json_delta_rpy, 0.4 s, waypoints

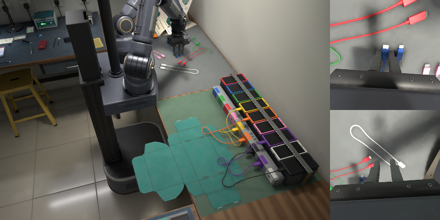R 348 90 132, 0 0 -100, -97 -26 0, 23. L 426 253 12, 0 0 -100, -98 -18 0, 16. Base. Camera -86 -1170 998, 19 68 -71, 96 -28 -2

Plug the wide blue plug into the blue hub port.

{"right": {"position": {"x": 0.0, "y": -0.1, "z": 0.2}}, "left": {"position": {"x": -0.9, "y": 3.1, "z": 11.0}, "rotation": {"roll": 0.0, "pitch": -0.1, "yaw": -0.1}, "grip": 0.00}, "base": {"forward": -0.1, "left": -0.1, "turn_left": 0.0}}
